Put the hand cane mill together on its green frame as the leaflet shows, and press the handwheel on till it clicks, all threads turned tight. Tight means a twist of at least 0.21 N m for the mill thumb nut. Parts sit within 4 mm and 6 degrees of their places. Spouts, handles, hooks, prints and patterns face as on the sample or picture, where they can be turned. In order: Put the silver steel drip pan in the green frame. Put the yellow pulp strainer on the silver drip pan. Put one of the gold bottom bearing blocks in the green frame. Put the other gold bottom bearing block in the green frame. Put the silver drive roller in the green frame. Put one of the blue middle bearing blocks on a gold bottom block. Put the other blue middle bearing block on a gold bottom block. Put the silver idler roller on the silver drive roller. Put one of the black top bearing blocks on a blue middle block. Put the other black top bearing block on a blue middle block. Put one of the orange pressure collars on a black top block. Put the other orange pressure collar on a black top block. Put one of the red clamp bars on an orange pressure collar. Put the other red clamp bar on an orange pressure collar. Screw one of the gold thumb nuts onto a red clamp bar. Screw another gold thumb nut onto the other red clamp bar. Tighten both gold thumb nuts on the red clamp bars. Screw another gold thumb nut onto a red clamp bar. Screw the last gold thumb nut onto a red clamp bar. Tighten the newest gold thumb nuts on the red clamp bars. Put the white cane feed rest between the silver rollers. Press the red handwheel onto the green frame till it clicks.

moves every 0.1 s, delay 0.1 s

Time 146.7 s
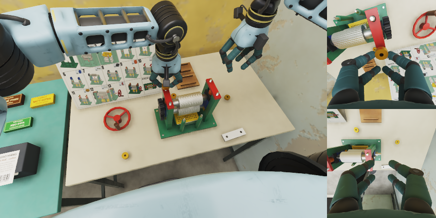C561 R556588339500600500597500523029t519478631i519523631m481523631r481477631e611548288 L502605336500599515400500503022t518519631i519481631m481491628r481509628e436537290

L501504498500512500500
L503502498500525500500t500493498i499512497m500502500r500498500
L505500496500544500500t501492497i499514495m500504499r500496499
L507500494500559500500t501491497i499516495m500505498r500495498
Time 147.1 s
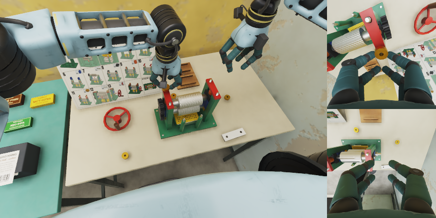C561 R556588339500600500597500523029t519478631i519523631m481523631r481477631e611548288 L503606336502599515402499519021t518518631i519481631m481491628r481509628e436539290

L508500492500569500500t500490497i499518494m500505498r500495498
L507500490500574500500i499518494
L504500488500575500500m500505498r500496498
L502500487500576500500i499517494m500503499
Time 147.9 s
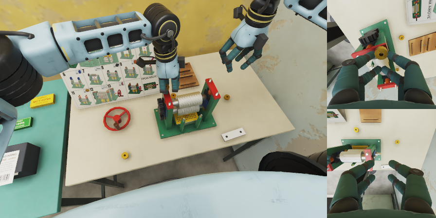C561 R556588339500600500597500523029t519478631i519523631m481523631r481477631e610548288 L507606330515599497523499597021t519518631i519481631m481493628r481507628e433546291

L490501490500575500500i499509497m500497501r500503501
L488500492500576500500t500493498i499513496m500501500r500499500
L487500495500576500500t500489496i499518493m500507497r500493497
L486500497500576500500t500487495i499521491m500510495r500490495
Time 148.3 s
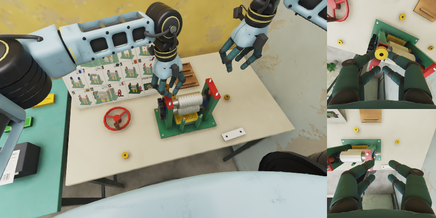C561 R556588339500600500597500523029t519478631i519523631m481523631r481477631e611548289 L504606327508599487588499547021t518518631i519481631m481491628r481509628e436548291

L486500500500575500500i499520492m500508497r500492497
L487500503500575500500t501488496i499519493m500505498r500495498
L488500506500575500500t501489496i499518493
L489500507500575500500i499517493m500504498r500496498
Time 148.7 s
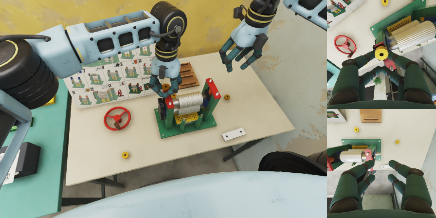C561 R556588339500600500597500523029t519478631i519523631m481523631r481477631e611548289 L500606327495599486593499464020t518518631i519482631m481494627r481506627e439548291

L491500509500575500500t500490497i499516494m500503499r500497499
L493500511500575500500i499515495
L496500512500576500500i499516495
L498500512500576500500i499515495r500497499
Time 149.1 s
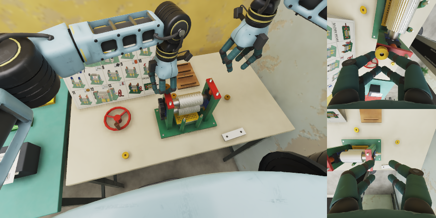C561 R556588339500600500597500523029t519478631i519523631m481523631r481477631e611548288 L498606329487599492545499411020t518518631i519482631m481494627r481507627e441547291

L501500511501576500500t501490497i499514495m500502499r500498499
L503500510501573500500t501491497i499513495m500501499r500499499
L504500508501564500500i499512496m500500499r500500499
L504500505500550500500t500492498i499511496m500499500r500501500
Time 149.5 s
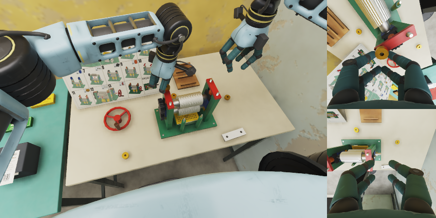C561 R556588339500600500597500523029t519478631i519523631m481523631r481477631e611548288 L497606333486599505462499407020t519518631i519482631m481493627r481507627e440546291

L503499502500532500500t500491497i499513495m500502499r500498499
Lt500489496i499517493m500505498r500495498
Lt500488496i499518493m500506498r500494498
Li499518493
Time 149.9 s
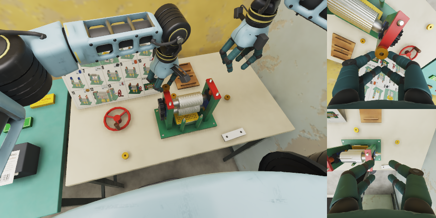C561 R556588339500600500597500523029t519478631i519523631m481523631r481477631e611548288 L498606335489599511425499433020t519518631i519482631m481494627r481507627e438545291

Li499518493
L500500498t500489496i499517493m500504498r500496498
Lt500491497i499515495m500502499r500498499
L499499498i499514495m500501499r500499499
R498498499500498500500t500497500i500503500m500503500r500497500 L499499499t500496499i500507498m500501500r500499500
R495496501500495499500 Lt500499500i500501500m500501500r500499500
R487499504500489498500i500502500 L499498499t500502500i500498500m500498500r500502500
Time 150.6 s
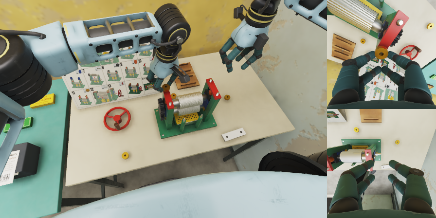C561 R556588339500600500597500524032t519476631i519524631m481524631r481476631e611548288 L498606335490599511425499434021t519518631i519481631m481493628r481507628e438545291

R477508509500480497500e482498521 Lt500504500i500496500m500496500r500504500
R466521515499469496500 L499494499t500506499i500494499m500489501r500511501
R455532520498459495500 L499488499t500506500m500488503r500512503
R448540523497452494500 L498478497501497500500t500503500i500497500m500487503r500512503
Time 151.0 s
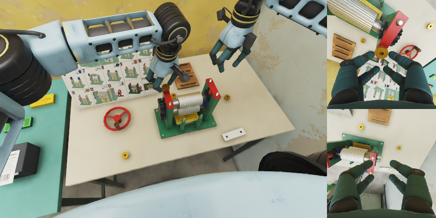C561 R548591343504600500588497547034t519475631i519525631m481526631r481474631e606548294 L498605335490599511425499434031t519523631i519477631m481487628r481513628e438545291

R443546524496449494500 L496467494501491499500m500491502r500509502
R444552524496449494500 L492466488501478496500m500494501r500506501
R448558522496453495500 L487477481502463493500
R455564518496459495500 L483493475502450491500m500498500r500502500
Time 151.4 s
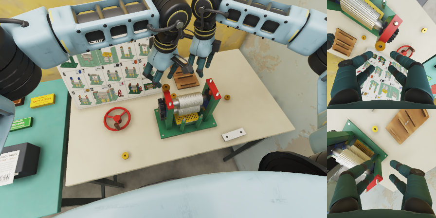C561 R531607351512599498550496587034t519475631i519525631m481526631r481474631e590552307 L497596333490599511435502424035t519525631i519474631m481476631r481524631e436541290

R463570515496466496500 L480508471502442490500
R472573511497473497500 L479519470501438490500r500501500
R480573507498481499500 L480526469500437490500
R487565504500488500500 L480530469499436490500
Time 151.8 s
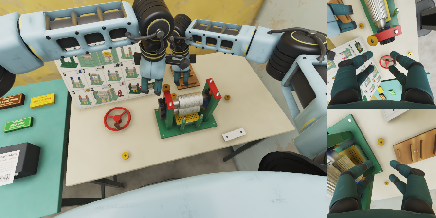C561 R520630357517598498514500599034t519475631i519525631m481526631r481474631e573560314 L491598325496600509495508400035t519525631i519474631m481475631r481525631e425541289

R493552502501493500500 L480531469498436490500e466513489
R497538500 L480531469497436491500e468513488
R499526499501498500500 L480531469496436492500e469516487
R500516498 L480531469495436492500
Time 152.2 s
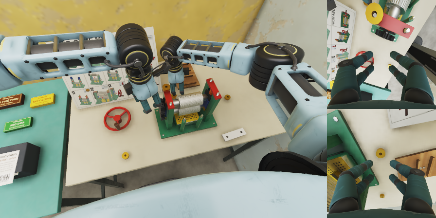C561 R518646358518598499506500600034t519475631i519525631m481526631r481474631e566568313 L485608315502600506563503422035t519525631i519474631m481475631r481525631e414545285

R500508499 L480531469494436492500
L480532469493437493500
L480532469492437494500
L480531470491437494500
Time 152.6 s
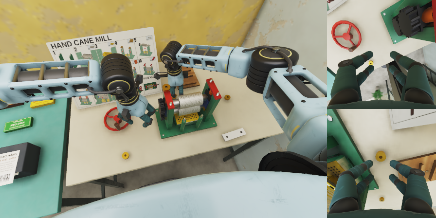C561 R518650358518598499505500600034t519475631i519525631m481526631r481474631e564570313 L478619305508600503598493483035t519525631i519474631m481475631r481525631e404552280

L480531470490436494500
L480531470490436495500
L481531469489437496500e476521472
L481532470488438496500e478519471
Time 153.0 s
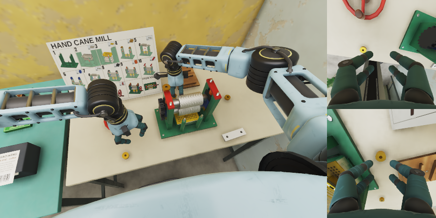C561 R518650358518598499505500600034t519475631i519525631m481526631r481474631e564570313 L472630296514599500584488553035t519525631i519474631m481475631r481525631e394560272

L482534471487440496500
L484535475489448497500
L488536480491461498500
L492532487494475499500
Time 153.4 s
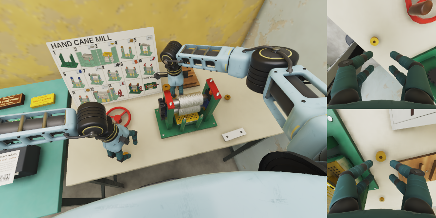C561 R518649358518598499505500600034t519475631i519525631m481526631r481474631e565570313 L466641287519598497534496594035t519525631i519474631m481475631r481525631e387566262

L496525493497487500500
L498517497
L500509498
hold
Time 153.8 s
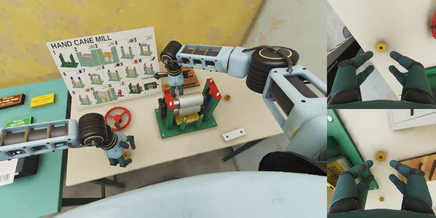C561 R518650358518598499505500600034t519475631i519525631m481526631r481474631e565570313 L465649285521598497518500598035t519525631i519474631m481475631r481525631e386571259

L501500499500500500500
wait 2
R501505499
R501511498
R501517497
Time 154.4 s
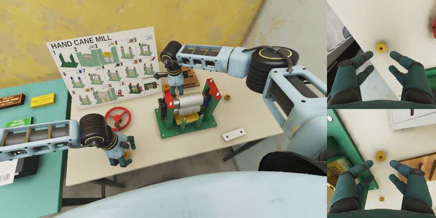C561 R518650358518598499505500600034t519475631i519525631m481526631r481474631e564570313 L465649285520598496518500598035t519525631i519474631m481475631r481525631e387572259

R501520497t500505500i500495500m500496500r500504500
R501518498
R501514499t500505500i500495500m500496500r500504500
Rt500505500i500495500m500496500r500504500
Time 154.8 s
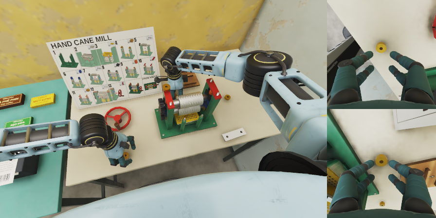C561 R518656358518598499505500600028t519478631i519522631m481523631r481477631e563573313 L465649285520598497518500598035t519525631i519474631m481475631r481525631e387572259

R500503499i500495500m500496500r500504500
Rt500499500i500499500m500496500r500504500
Rt500501499i500498499m500499500r500501500 L500500499
Rt500507497i500489496m500492497r500508497
